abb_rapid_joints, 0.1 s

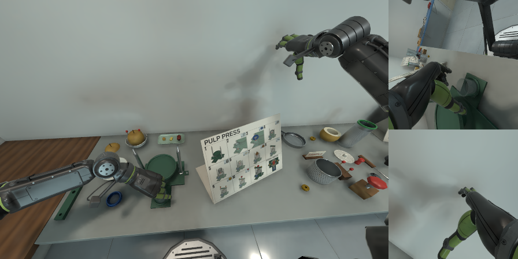R joints 100 61 -73 85 52 -58 11, 642 -436 461, 50 -38 -78, 87 21 45, 96, tips 16 -36 106, 21 130 107, 4 130 108, -13 131 104, -30 124 85. L joints 61 61 -82 123 96 -51 -76, 332 122 92, 29 -16 -94, 51 86 1, 71, tips 15 12 123, 15 -105 124, 6 -44 74, -10 -41 66, -22 -39 60. Torso joints 451. Base. Camera 106 -8 625, 73 -6 -68, -8 -100 0
T_ROB_R: MoveAbsJ [99.9,61.3,-72.7,84.8,52.3,-58.3,10.7], vmax, fine, tool0;
T_ROB_R: g_MoveTo 96.0;
T_ROB_R: Set_thumb [15.6,-36.3,106.4];
T_ROB_R: Set_index [21.1,129.7,106.8];
T_ROB_R: Set_middle [3.8,130.1,108.0];
T_ROB_R: Set_ring [-12.7,130.9,104.4];
T_ROB_R: Set_little [-30.3,123.9,84.8];
T_ROB_L: MoveAbsJ [60.6,60.7,-82.4,123.4,95.6,-50.6,-75.9], vmax, fine, tool0;
T_ROB_L: g_MoveTo 71.4;
T_ROB_L: Set_thumb [14.8,12.4,122.8];
T_ROB_L: Set_index [15.0,-104.5,124.1];
T_ROB_L: Set_middle [6.0,-43.5,74.5];
T_ROB_L: Set_ring [-9.9,-40.6,65.5];
T_ROB_L: Set_little [-21.6,-39.3,59.8];
Set_torso [450.6];
Set_base [0.0,0.0,0.0];

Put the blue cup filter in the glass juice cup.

T_ROB_R: MoveAbsJ [101.3,58.1,-74.7,80.4,59.9,-67.2,12.6], vmax, fine, tool0;
T_ROB_R: Set_thumb [15.5,-36.5,106.2];
T_ROB_R: Set_index [21.0,129.4,107.6];
T_ROB_R: Set_middle [3.9,129.8,108.2];
T_ROB_R: Set_ring [-12.6,130.6,104.9];
T_ROB_R: Set_little [-30.3,124.6,83.8];
T_ROB_L: MoveAbsJ [60.5,60.7,-82.4,123.4,95.6,-50.6,-76.0], vmax, fine, tool0;
T_ROB_L: g_MoveTo 71.6;
T_ROB_L: Set_thumb [14.9,12.2,122.9];
T_ROB_L: Set_index [14.9,-105.7,123.4];
T_ROB_L: Set_middle [6.0,-43.5,74.4];
T_ROB_L: Set_little [-21.4,-39.4,59.8];
